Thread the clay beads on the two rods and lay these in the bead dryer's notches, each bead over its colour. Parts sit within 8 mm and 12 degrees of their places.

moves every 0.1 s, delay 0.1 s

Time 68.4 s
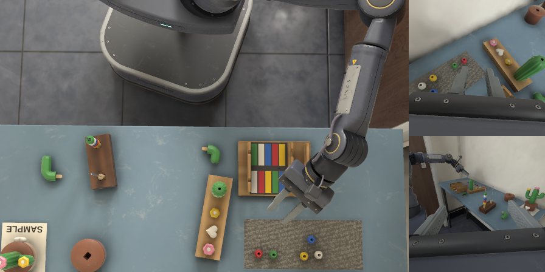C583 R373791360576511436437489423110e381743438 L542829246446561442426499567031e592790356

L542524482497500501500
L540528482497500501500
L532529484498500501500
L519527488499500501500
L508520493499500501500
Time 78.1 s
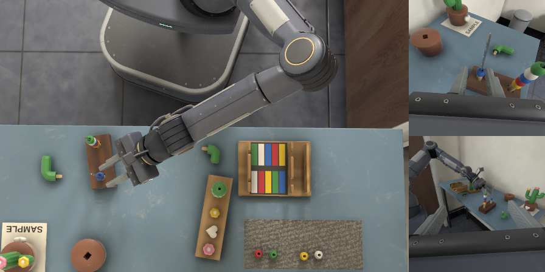C583 R373791360576511436437489423110e381743438 L443835270426557465458500591031e550773321

L545477489e537510519
L546482486501498500500e534513518
L546485484501497500500e530514516
L548488483500497499500
L548491483500497499500
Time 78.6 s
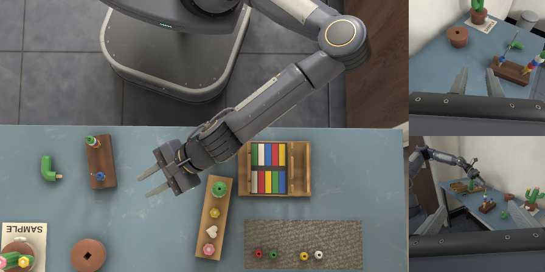C583 R373791360576511436437489423110e381743438 L467825263428559463454500589031e569777331

L548494482500497499500
L548496481501497499500
L548498481501497499500
L547501481500497499500
L547503480500497499500
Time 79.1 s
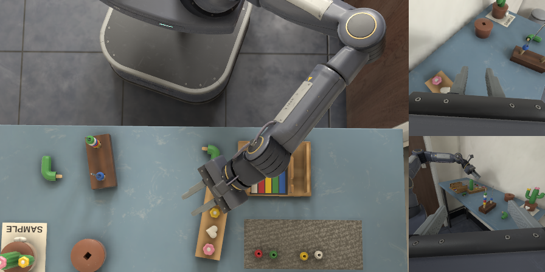C583 R373791360576511436437489423110e381743438 L492823252431560459449500586031e580785338

L547505480500497499500
L545507480500497499500
L546510479501497499500
L544513479501497499500e502515498
L544515479500497499500e500514495
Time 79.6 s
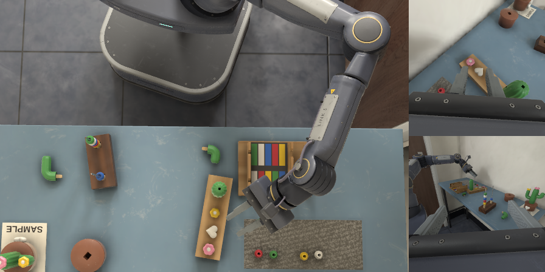C583 R373791360576511436437489423110e381743438 L517827241434562457445500583031e584794339

L543518479500497499500
L540522479500497499500
L535527479500497499500
L529530480501497499500
L519530484501497499500
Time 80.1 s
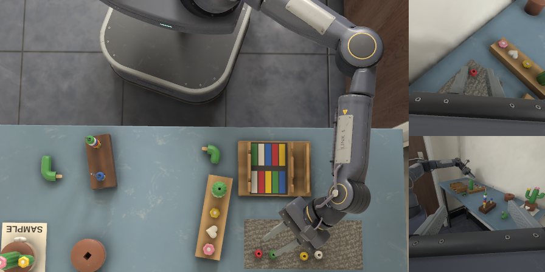C583 R373791360576511436437489423110e381743438 L538839229438563454440500580031e583804335

L507525489500497499500
L501514495
hold
hold
hold
hold
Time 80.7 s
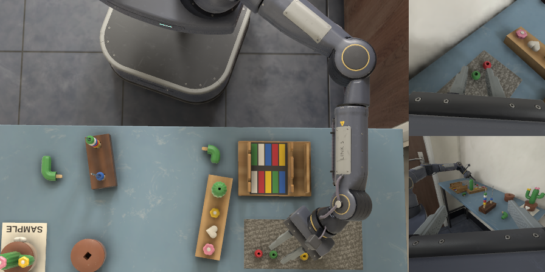C583 R373791360576511436437489423110e381743438 L541848224440564452438500578031e580811331

hold
hold
L499498501
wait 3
L497508498
L495517496500500501500
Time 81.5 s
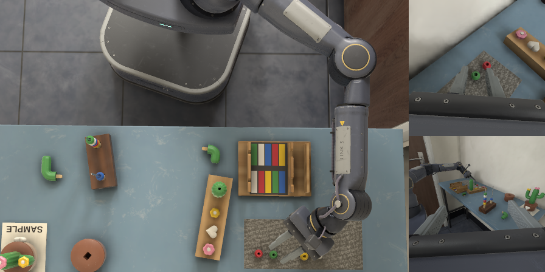C583 R373791360576511436437489423110e381743438 L541848224440564452438500578031e580810331

L495519496
L496516497
L496510498
L497506499
hold
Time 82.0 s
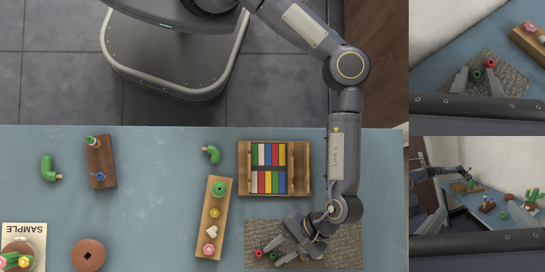C583 R373791360576511436437489423110e381743438 L539857222439563452438500579031e578816329

hold
L500499501500500500485
hold
hold
hold
L500497501
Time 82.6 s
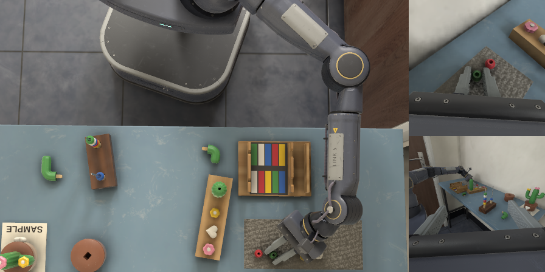C583 R373791360576511436437489423110e381743438 L539857222439563452438500579019e578816328

L497486502500501500500
L493473504500502500496
L483463508500503500500
L473459512500503500500
L465460516500503500500
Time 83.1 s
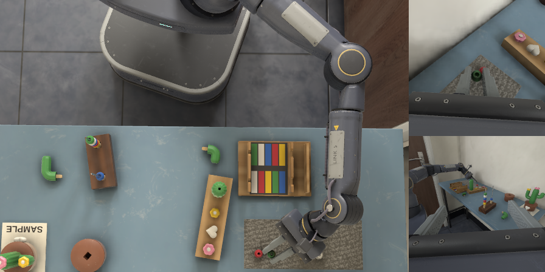C583 R373791360576511436437489423110e381743438 L535848224438563454440499580018e578811329

L461466518500503500500
L457470520500504500500e499474505
L455473521500504501500
L453476521500503501500
L453478521500503500500
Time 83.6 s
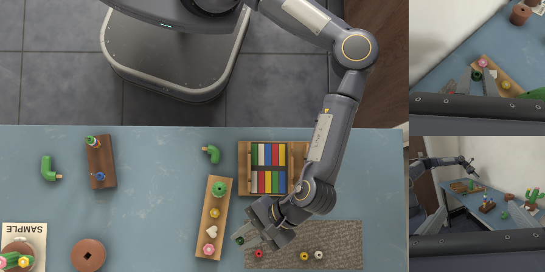C583 R373791360576511436437489423110e381743438 L514830233435563458445500583018e579797332

L453480522500504500500
L452481522500504500500
L452483522499503500500
L453484522499503500500
L452485522500503500500
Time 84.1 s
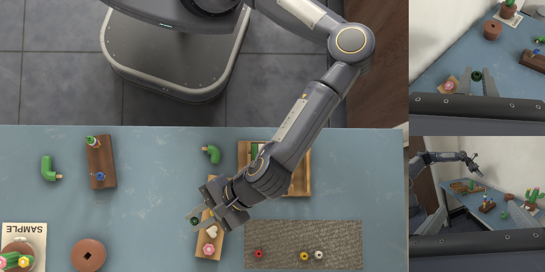C583 R373791360576511436437489423110e381743438 L489820245433563461450500586018e574786331

L451486522500503500500
L451487523500504501500e478480493
L452488523500504501500e477481493
L450489523500503500500e474483491
L451490522500503500500
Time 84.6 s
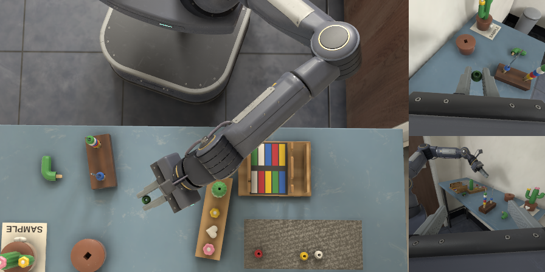C583 R373791360576511436437489423110e381743438 L462814257430563466455500589018e563776327

L451492522500503500500
L453493522500503500500
L461496519500503500500
L471498514
L485499508
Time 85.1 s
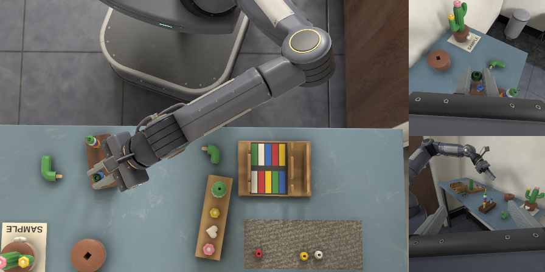C583 R373791360576511436437489423110e381743438 L437810268429563469460500592018e548769323

hold
hold
L501500500
L501501501
L503506501
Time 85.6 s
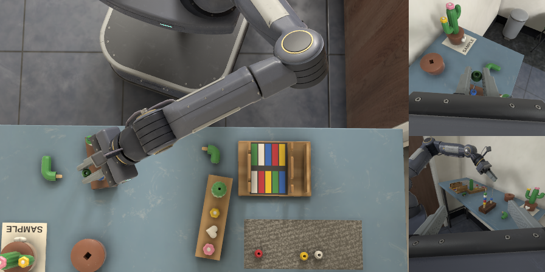C583 R373791360576511436437489423110e381743438 L433810270429563470461499592018e545768322

L505512502
L504513502
L501510501
L500508501
L500507501
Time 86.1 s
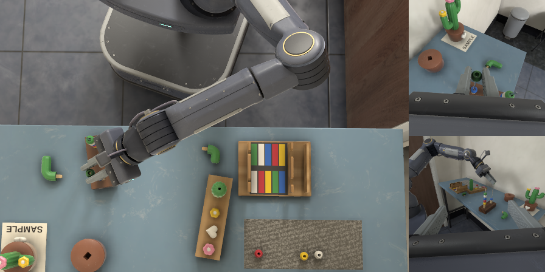C583 R373791360576511436437489423110e381743438 L435815270429563470460500592018e546770322

L501508501
L501511501
L501518501
L501526500
L501534500
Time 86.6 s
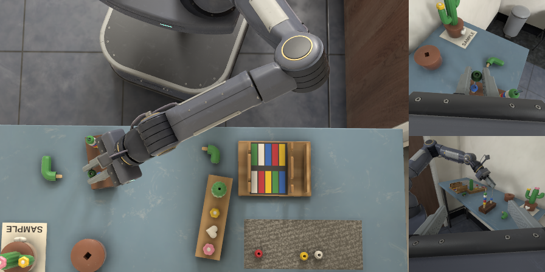C583 R373791360576511436437489423110e381743438 L434822270429563470461499592018e546771320

L500538501
L500532501
L501523502500500500512
L501511501
hold
